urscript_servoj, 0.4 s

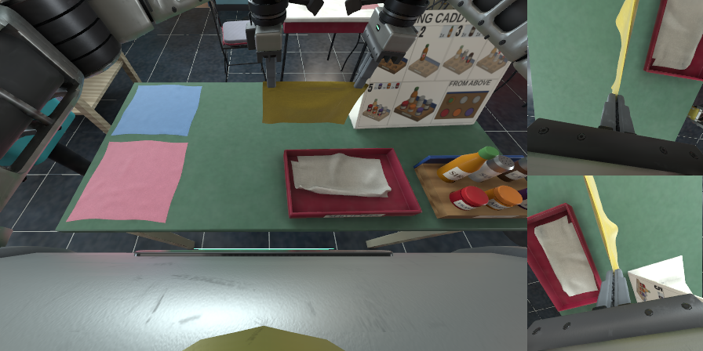R joints 79 42 -66 83 -97 103 -48, 511 -236 190, 0 7 -100, 100 -5 -1, 2. L joints 90 5 -82 64 -91 94 -34, 513 -19 191, -1 -8 -100, -100 5 0, 2. Torso joints 408. Base. Head 0 62. Camera 104 0 462, 47 0 -88, 0 -100 0
servoj([1.3762, 0.7300, -1.1449, 1.4552, -1.6964, 1.8042, -0.8393]) # right
rq_move(251) # right
servoj([1.5708, 0.0935, -1.4328, 1.1193, -1.5855, 1.6326, -0.5896]) # left
rq_move(250) # left
set_torso([0.408])
set_base([0.000, 0.000, 0.0000])
set_head([0.0001, 1.0814])

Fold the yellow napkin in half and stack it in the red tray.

servoj([1.3394, 0.9018, -1.1157, 1.5590, -1.6604, 1.8059, -0.9033]) # right
rq_move(250) # right
servoj([1.5747, -0.0234, -1.4385, 1.1108, -1.5873, 1.6242, -0.4819]) # left
rq_move(246) # left
